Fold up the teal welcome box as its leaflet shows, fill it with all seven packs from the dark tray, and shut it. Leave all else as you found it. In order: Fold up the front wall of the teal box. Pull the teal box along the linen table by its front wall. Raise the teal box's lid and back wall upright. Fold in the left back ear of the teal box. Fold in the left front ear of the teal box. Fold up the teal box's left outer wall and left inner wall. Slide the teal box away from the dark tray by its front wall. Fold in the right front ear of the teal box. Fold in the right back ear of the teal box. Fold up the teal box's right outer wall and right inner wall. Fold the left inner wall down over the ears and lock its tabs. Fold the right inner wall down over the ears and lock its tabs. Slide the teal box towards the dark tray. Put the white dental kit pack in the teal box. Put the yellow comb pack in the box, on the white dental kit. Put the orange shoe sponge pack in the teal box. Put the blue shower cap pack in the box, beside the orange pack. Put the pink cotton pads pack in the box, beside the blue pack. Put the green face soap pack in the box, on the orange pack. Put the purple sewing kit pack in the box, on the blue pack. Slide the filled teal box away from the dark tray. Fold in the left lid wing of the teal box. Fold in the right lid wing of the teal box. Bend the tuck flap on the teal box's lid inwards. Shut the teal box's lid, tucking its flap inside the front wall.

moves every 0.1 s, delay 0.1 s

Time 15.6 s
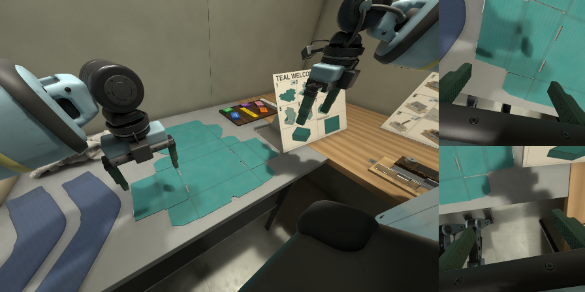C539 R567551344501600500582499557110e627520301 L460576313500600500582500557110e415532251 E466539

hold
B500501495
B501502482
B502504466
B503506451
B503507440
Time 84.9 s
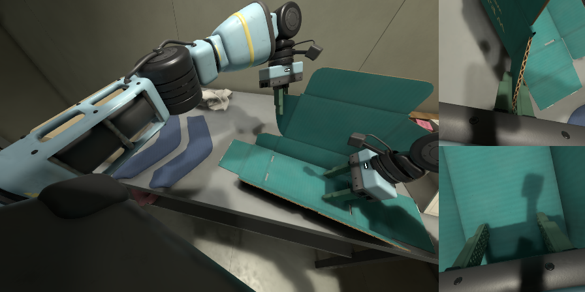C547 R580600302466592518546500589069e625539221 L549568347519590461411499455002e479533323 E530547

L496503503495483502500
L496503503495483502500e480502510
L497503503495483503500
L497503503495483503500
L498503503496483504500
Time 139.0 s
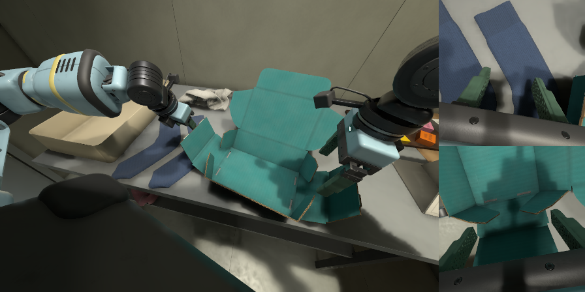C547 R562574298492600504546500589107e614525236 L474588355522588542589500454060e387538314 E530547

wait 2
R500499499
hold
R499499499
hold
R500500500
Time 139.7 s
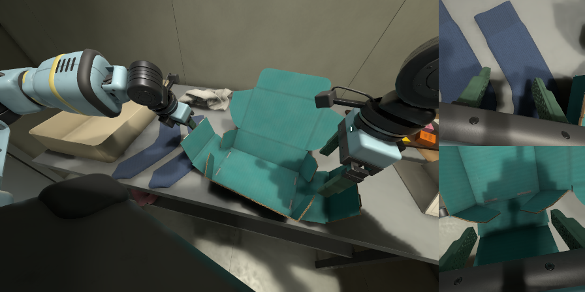C547 R562573298492600504546500589107e614524236 L474588355522588542589500454060e387538314 E530547

hold
R500504500
R498510500
R496515501500501500500 L504495497
R496517501 L511486491
R497515500e500503501 L517480486
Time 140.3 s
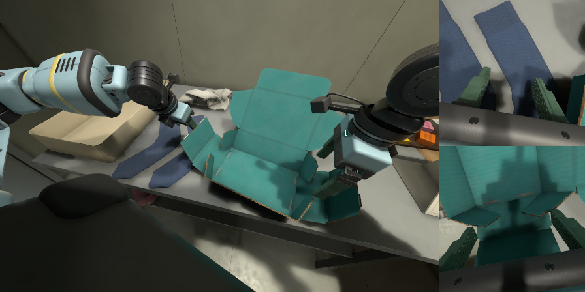C547 R561578298492600504546500589107e614527237 L475586354522588542589499454060e389537315 E530547

R499513500 L520480484
R499509500 L521484484
R498508501 L521490486500501500500
R496508502499500501494 L522493487
R494510502 L522494488e521489510
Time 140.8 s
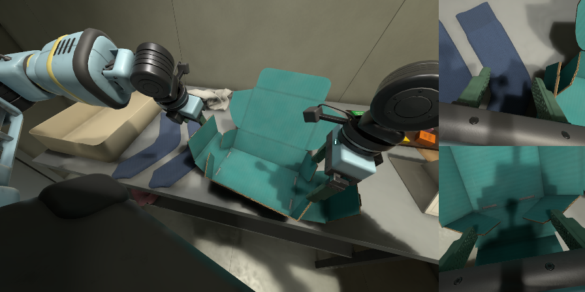C547 R560581298493600506547498588106e614527237 L485578347522588542589500453060e396533320 E530547

R493511502498499501488 L522494488e522487509
R492512502 L522494488
R492513502498500501487 L521494488
R492515502 L522495488
R493515502498499501489 L523496488
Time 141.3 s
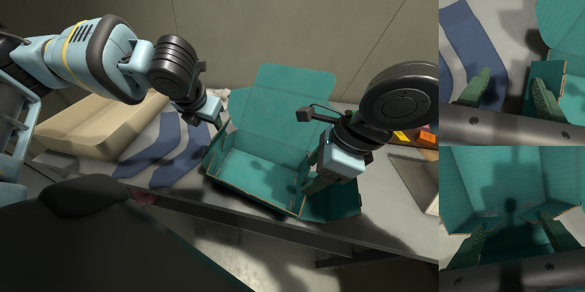C547 R556582299493600506547498588071e612527240 L497574339522588542588500453060e411526326 E530547

R493516502 L523499488
R493516503498500501493 L522504490
R493518502 L520511493
R495515502498500500495 L518517496e519502505
L515520500
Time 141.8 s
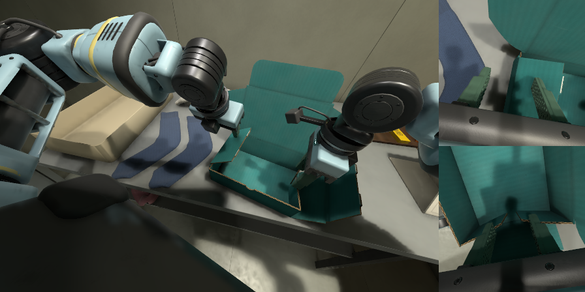C547 R552585301492600505547499588041e609529243 L509576333522588542588500453060e424526329 E530547

L512519502500500500494
R502511499 L512514500
L511510500500500500491
L507508501
L504510503500500500496
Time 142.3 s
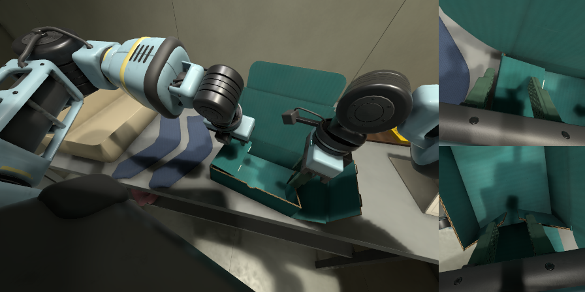C547 R552585301492600505547499588041e609529243 L515583333522588541588500453049e429528331 E530547

L503515505
L504519507500500500494
L503520508
L502520507500500500494e501507501
L499518506
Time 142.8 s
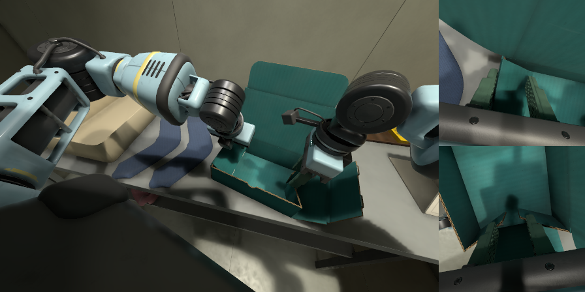C547 R552585301492600505547499589041e609529243 L516591336522588542588500453037e430533332 E530547

L498514504500500500490
L496509503
L496507503500500501490
L496505503500500501490
L496503503500500501490
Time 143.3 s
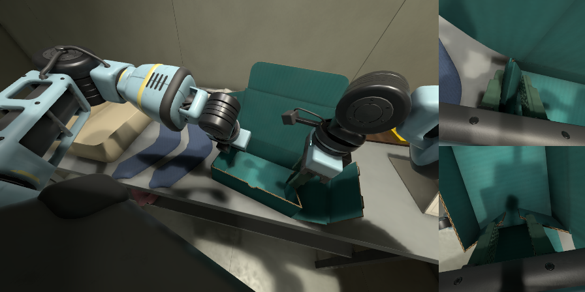C547 R552585301492600505547499589041e609529243 L514596337523588542588500453021e428535332 E530547

L496502503500499501490
L497501503500499500491
hold
L498500502500500501500
hold
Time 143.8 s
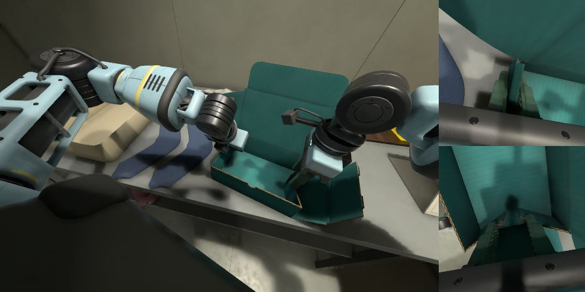C547 R552585301492600505547499589041e609529243 L513596338523588541588499453012e427535332 E530547

L499500502500499501496
hold
hold
hold
hold
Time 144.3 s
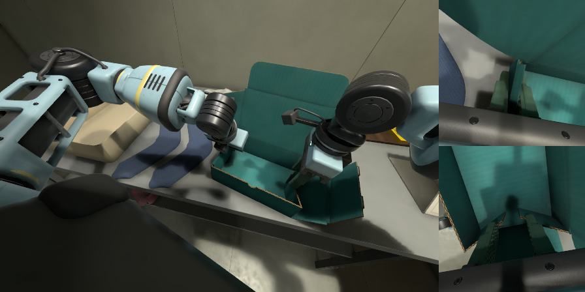C547 R552585301492600505547500589041e609529243 L513596338523588541588499453010e427535332 E530547

R503500498 L499504501
R503491498 L499509501
R502487499 L499513501
R500488500 L499516501
R500493501 L500518501
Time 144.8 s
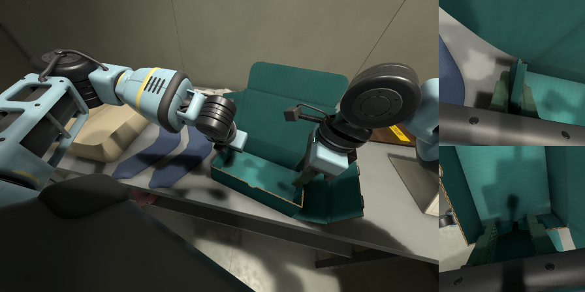C547 R552581301492600504547500588043e609527243 L513598338523588542588499453009e427537332 E530547

L500520501
R501501502500500500500 L500520501
hold
hold
hold
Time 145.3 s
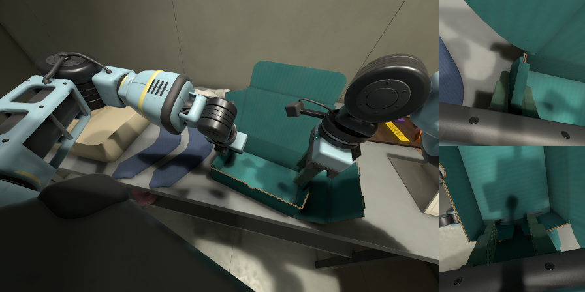C547 R552580301492600504547500588043e609527243 L513599338522589540589500453009e428537332 E530547

hold
hold
R501502503
hold
R501501503
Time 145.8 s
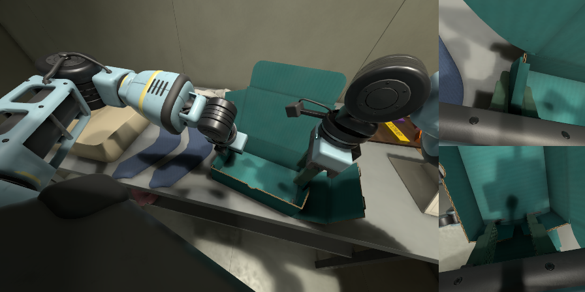C547 R552580301492600504547500588043e609527243 L513599338522589540589500453009e428537332 E530547

hold
hold
R503490500501503500516 L500517502502500499495
R505479499501507499500e501483493 L500517502502500499495
R509476497502512499500 L500517502502500500495
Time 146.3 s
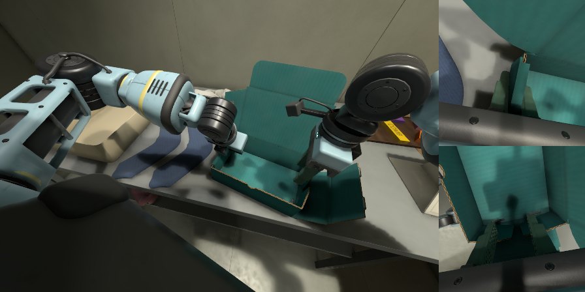C547 R553577301493600505549499587056e609524242 L513599338522589540589499453009e427537332 E530547

R511480496503516498500
R513484495503518498500
R513486496503518498500
R514488496504518499500
R514491496504517500500
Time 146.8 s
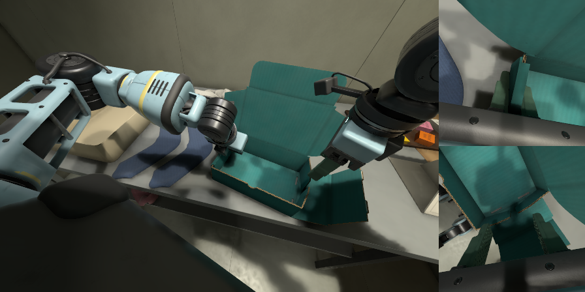C547 R559567298499599513573492568059e613518234 L513599338522589540588500453009e428537332 E530547

R515493497504517501500
R516495497505518501500e508493483
R517498497505518501500
R517500497505517502500
R517501497505517502500
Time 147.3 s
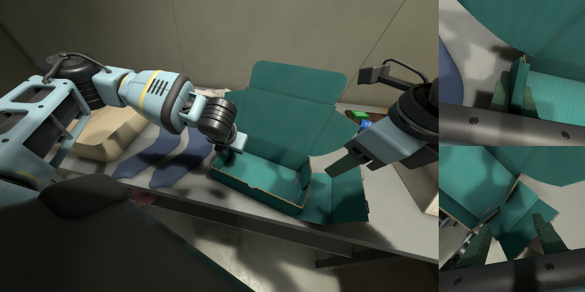C547 R567564295503597522591488539059e617515226 L513599338521589540588500453009e428537332 E530547

R518501497506517502500
R518501498506517502500
R518501498506517502500
R518501497505517502500
R518501497505517502500e506499484
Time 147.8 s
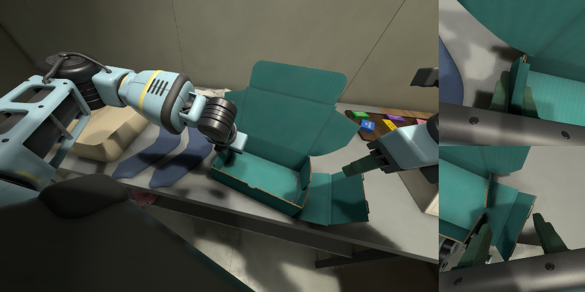C547 R575564293508595531599489510059e621517218 L513599338522589540588500453009e427537332 E530547

R517502498506517502500 Le501505501
R517502498506517502500
R518502497506517503500
R518502497506517503500
R518506498505517502500
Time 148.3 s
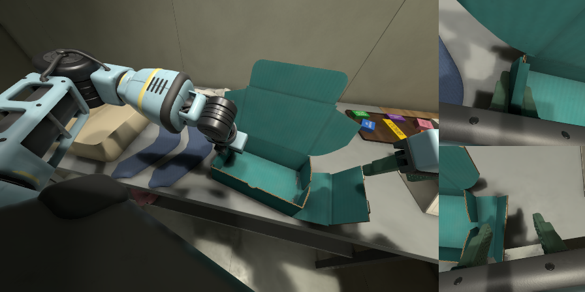C547 R585563290515591538597494476059e625517210 L513599338522589540588500453009e428536332 E530547

R517511499505516502500
R514523500504512502500e505509493
R511533501503508501500e505512496
R507531503
R503524503500501500500
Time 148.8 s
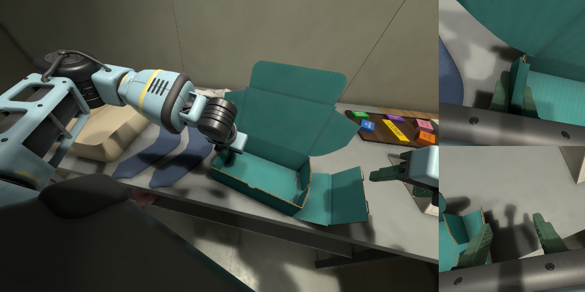C547 R593575289522588541588500452059e628524206 L513599338522589540588500453009e428536332 E530547

R501513503
hold
hold
hold
R490500508
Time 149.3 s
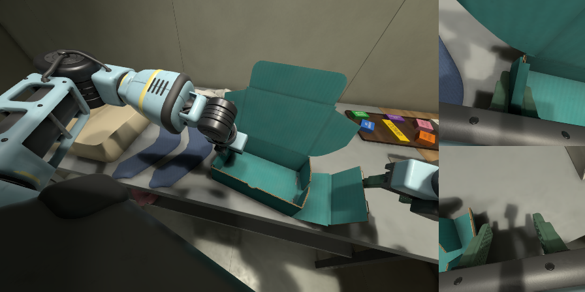C547 R593579289523588541588500452059e628526206 L513599338522589540588500453009e428536332 E530547

R479500514
R473497515e488490528
R471494514
R471493514
R470494514
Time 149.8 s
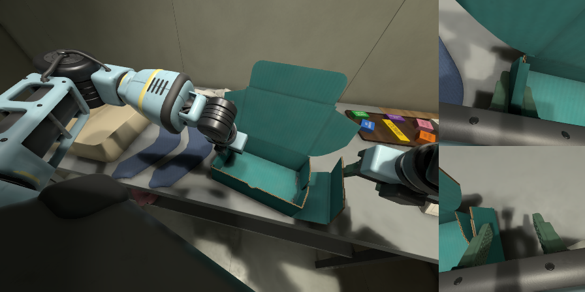C547 R579576296523588541587500451059e622521220 L513599338522589540588500453009e428536332 E530547

R471494515
R472495514e482490525
R474498515
R477502514
R481509513
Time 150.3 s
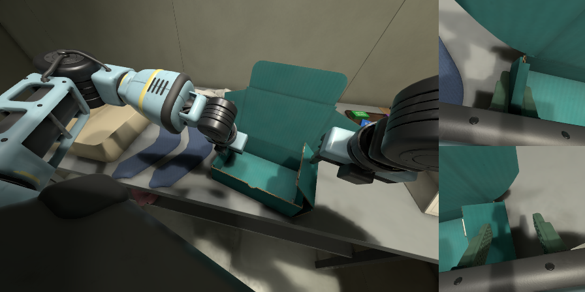C547 R565574303523588541588500452059e613517234 L513599338522589540588500453009e428536332 E530547

R485515513
R491519512
R495520512500499500495
R495516512
R494512510499500500490e492503510
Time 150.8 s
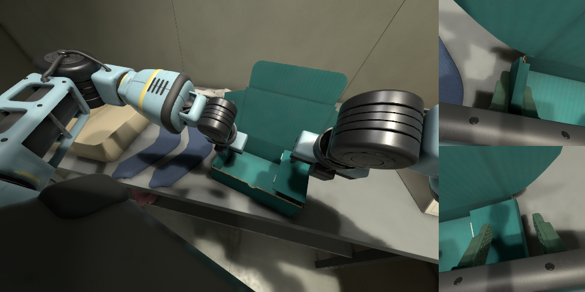C547 R560581308522588542588500453054e609521240 L513599338522589540588500453009e428536332 E530547

R496510508e494501507
R499509507500500500496
R502513506
R502518508500500501494
R504522509
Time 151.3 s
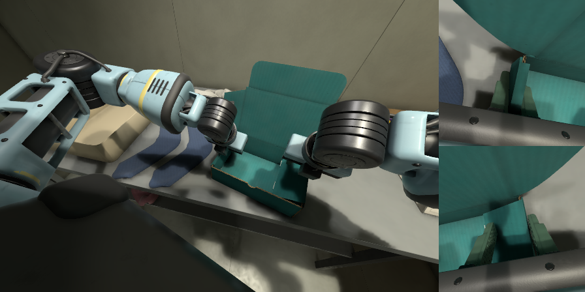C547 R559586311524588541588499452042e607524244 L513599338521589540588500453009e428536333 E530547

R504524509500499501492
R504522506
R502522505501500501490
R503516503501500502490
R502512502500499502490
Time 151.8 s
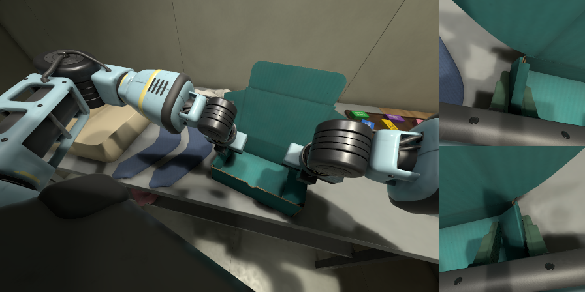C547 R562594312523588541588499452030e608529244 L513599338521589540588500453009e428536333 E530547

R503510501500499501490
R503508501500500501490e503500497
R503507501500500501490
R502505501500500501490
R502504501499500501491
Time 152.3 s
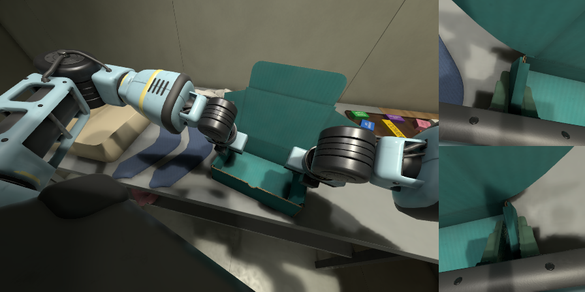C547 R563596311523588542588500452016e610529243 L513599338521589540588500453009e428536332 E530547

hold
R501503502500500500500
hold
hold
R500503502500500500490
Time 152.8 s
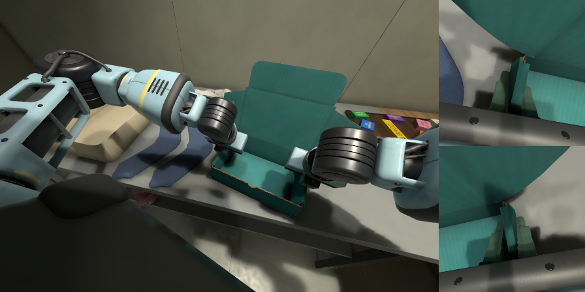C547 R563596311523588542588500452013e610529243 L513599338521589540588500453009e428536332 E530547

hold
R500503503500500501496
R499504503
R499509503
R499515503
